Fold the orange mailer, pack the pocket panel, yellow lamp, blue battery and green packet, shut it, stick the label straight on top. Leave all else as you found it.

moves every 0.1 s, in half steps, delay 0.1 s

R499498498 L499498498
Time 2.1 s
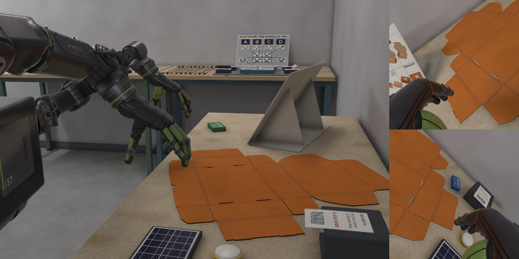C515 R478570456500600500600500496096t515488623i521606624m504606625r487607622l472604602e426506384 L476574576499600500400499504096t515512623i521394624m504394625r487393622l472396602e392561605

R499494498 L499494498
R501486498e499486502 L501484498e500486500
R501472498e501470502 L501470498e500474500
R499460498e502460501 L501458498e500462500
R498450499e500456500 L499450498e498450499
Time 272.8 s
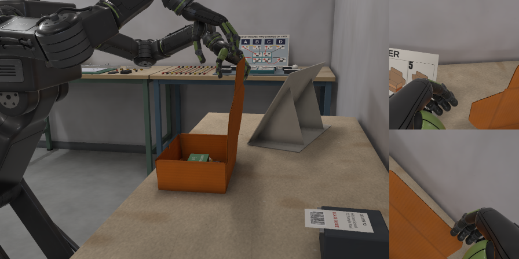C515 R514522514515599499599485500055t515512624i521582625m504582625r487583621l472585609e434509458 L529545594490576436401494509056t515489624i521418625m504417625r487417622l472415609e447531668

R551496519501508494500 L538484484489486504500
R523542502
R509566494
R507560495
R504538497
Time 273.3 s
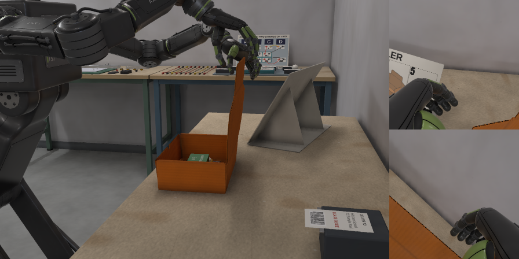C515 R525528518517598499598483495055t515512624i521582625m504582625r487583621l472585609e440508467 L536542591493571430400491501056t515489624i521418625m504417625r487417622l472415609e452531663

hold
hold
hold
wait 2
L497496496
L495496495
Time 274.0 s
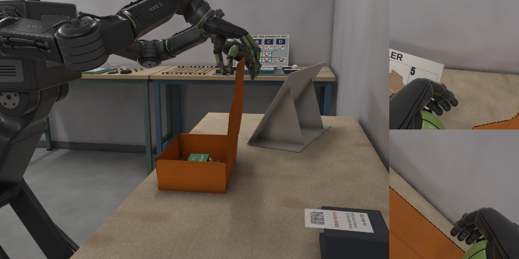C515 R525531518518598499598482495055t515512624i521582625m504582625r487583621l472585609e440511467 L536542592493571430400492501056t515489624i521418625m504417625r487417622l472415609e452531663

hold
R496498499
hold
hold
Rt500505500i500495500m500495500r500495500l500496500
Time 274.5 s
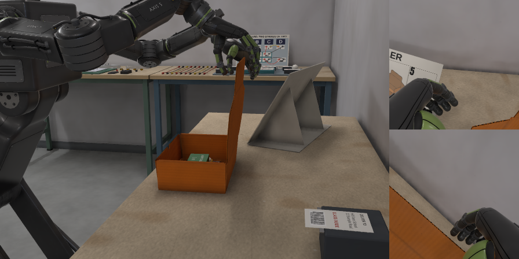C515 R525531518518598499598482495055t515512624i521582625m504582625r487583621l472585609e440511467 L536542591493571430400492501056t515489624i521418625m504417625r487417622l472415609e452531663

hold
Ri500495500m500495500r500495500l500496500
Rt500504500i500495500m500495500r500495500l500496500
Rt500504500m500495500r500495500l500496500
Rt500504500i500496500m500495500r500495500l500496500
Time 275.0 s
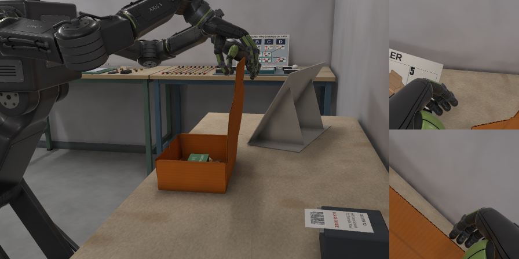C515 R525531518518598499598482495042t515518624i521575625m504575625r487576621l473579609e440511467 L536542591493571430400492501056t515489624i521418625m504417625r487417622l472415609e452531663

Rt500504500i500496500m500495500r500495500l500496500
Rt500504500i500496500m500495500r500495500l500496500
Rt500504500i500496500m500495500r500495500l500496500
Rt499504500i500496500m500495500r500495500l500496500
Rt499504500i500496500m500495500r500495500l500495500
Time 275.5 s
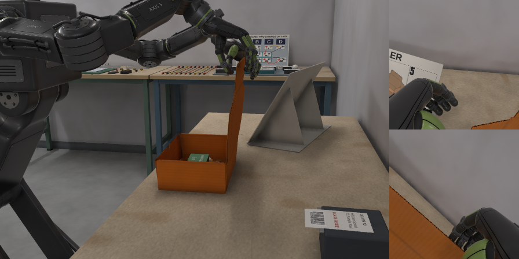C515 R525531518518598499598482495029t516524624i521569625m504567625r487568621l473573609e440511467 L536542591493571430400492501056t515489624i521418625m504417625r487417622l472415609e452531663

Rt500505500i500496500m500495500r500495500l500495500
Rt500505500i500496500m500495500r500495500l500495500
Rt500505500i500496500m500495500r500495500l500495500
Rt500505500i500496500m500495500r500495500l500494500
Rt500505500i500496500m500495500r500495500l500495500
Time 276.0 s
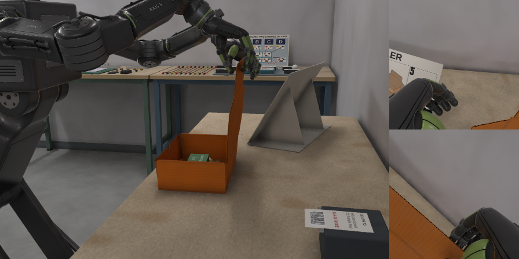C515 R525531518518598499598482495015t515531625i521562625m504559625r487560622l473565609e440511467 L536542591493571430400492501056t515489624i521418625m504417625r487417622l472415609e452531663

Rt500505500i500496500m500495500r500495500l500494500
Rt500505500i500496500m500495500r500495500l500494500
Rt500505500i500496500m500495500r500495500l500494500
Rt500505500i500495500l500495500
Ri500495500m500499500
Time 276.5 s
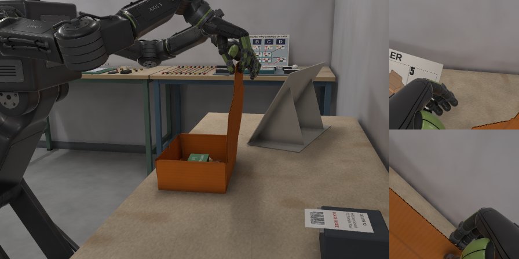C515 R525531518518598499598482495002t515538625i521556625m504552626r487552622l473555610e440511467 L536542591493571430400492501056t515489624i521418625m504417625r487417622l472415609e452531663

Rt500500499i500495500
Rt501515494i500494497m501495497r500496500l500496500
Rt503529487i499487493m501491495
Rt505539479i498482490m501489494
Rt505537480r502493497l501497499
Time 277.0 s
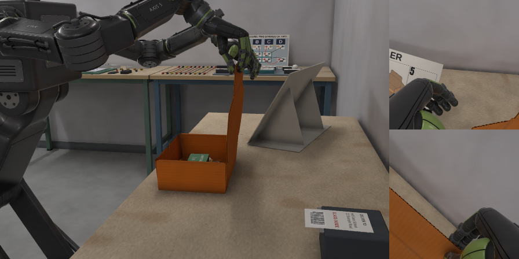C515 R525531518518598499598482495000t516540624i521554625m504551625r487550623l472551610e440511467 L536542591493571430400492501056t515489624i521418625m504417625r487417622l472415609e452531663

Rt504535481m500488494r502492496
R498498498
Rt503536480m501489494
R498498500
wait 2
R498500498499500484500t502531484i495484492m503491495r501494497
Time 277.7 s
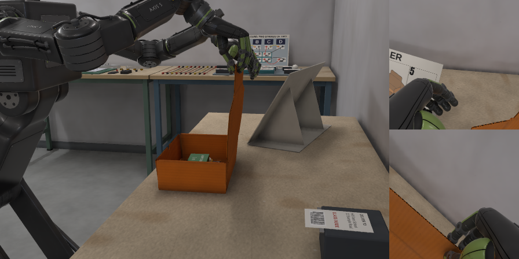C515 R525531518517598499598483495000t517540624i524553625m501550625r487549622l473550609e440511467 L536542591493571430400492501056t515489624i521418625m504417625r487417622l472415609e452531663

R498504498498502470500t501527487i495486494m503492496
R495508497499502465500t500525489i495488494m503493496
R497514496499502464500t500523490i496489495m502494497e477534476
R499522494499502464500t501521491i499490496l502497499
R499532496499502464500t500520492i499490496m501494497 L500498498
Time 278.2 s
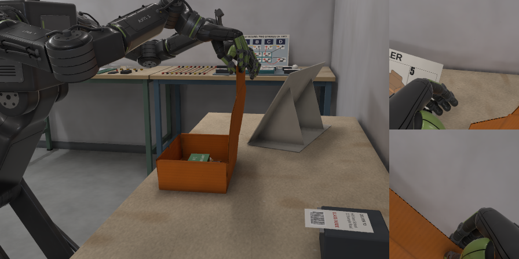C515 R526531518541591498591459496000t516540624i521554625m503551626r487549622l472552610e435517462 L536542591493571430400492501056t515489624i521418625m504417625r487417622l472415609e452531663

R495544497499502465500t500519493
R489554496499502465500t501519493i499490496r501495498l501496498
R479562498499504465500t502517493i499490496
R475564499500504467500
R477562498499502465500l499500500
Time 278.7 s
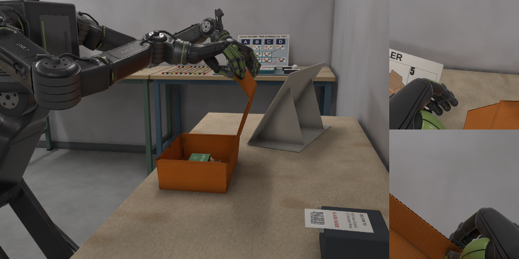C515 R525538518569572497572431498000t516542624i520555625m504553626r486551623l473550609e428532458 L536542591493571430400492501056t515489624i521418625m504417625r487417622l472415609e452531662

R483562497499502465500i500492497m501493497r502495498e461568510
R491564494501502465500t501518493i500493498e467562517
R496562493502500469500i500494498
R497550494501500484500
hold
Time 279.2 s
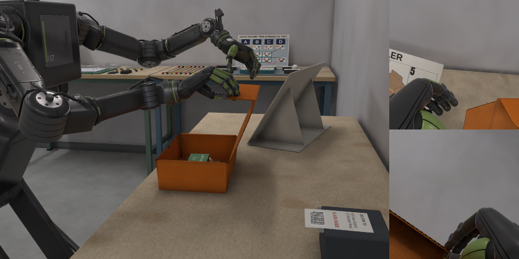C515 R522549519589545496545411499001t516539625i521554626m505555627r487553624l472550609e419548461 L536542591493571430400492501056t515489624i521418625m504417625r487417622l472415609e452531662

hold
R497518494503500506500
hold
hold
R485494495505502524500t502514495i499494498m500492497r501493497
